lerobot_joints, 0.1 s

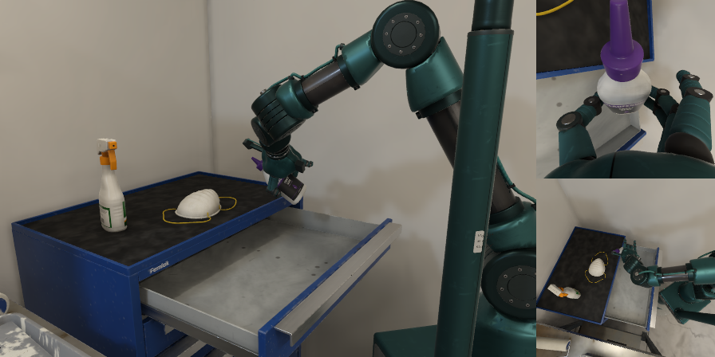R joints -56 23 105 51 28 67, 516 308 189, 65 -27 -71, 45 -62 65, 58, tips 0 -40 144, 35 78 145, 12 36 147, -12 36 147, -35 85 143. Camera -549 557 474, 95 -18 -25, -19 -98 -1
{"j1.pos": -55.6, "j2.pos": 23.3, "j3.pos": 105.1, "j4.pos": 51.0, "j5.pos": 27.8, "j6.pos": 66.7, "grip.pos": 46, "thumb_x.pos": 0.0, "thumb_y.pos": -40.2, "thumb_z.pos": 144.2, "index_x.pos": 34.5, "index_y.pos": 78.1, "index_z.pos": 144.6, "middle_x.pos": 11.5, "middle_y.pos": 36.0, "middle_z.pos": 146.6, "ring_x.pos": -11.5, "ring_y.pos": 35.5, "ring_z.pos": 146.7, "little_x.pos": -34.5, "little_y.pos": 84.5, "little_z.pos": 142.8}

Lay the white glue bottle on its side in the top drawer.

{"j1.pos": -56.0, "j2.pos": 20.3, "j3.pos": 109.0, "j4.pos": 48.9, "j5.pos": 28.9, "j6.pos": 58.5, "grip.pos": 34, "thumb_x.pos": 0.0, "thumb_y.pos": -7.7, "thumb_z.pos": 135.4, "index_x.pos": 34.5, "index_y.pos": 79.0, "index_z.pos": 144.4, "middle_x.pos": 11.5, "middle_y.pos": 10.0, "middle_z.pos": 140.1, "ring_x.pos": -11.5, "ring_y.pos": 9.6, "ring_z.pos": 140.6, "little_x.pos": -34.5, "little_y.pos": 89.2, "little_z.pos": 139.6}
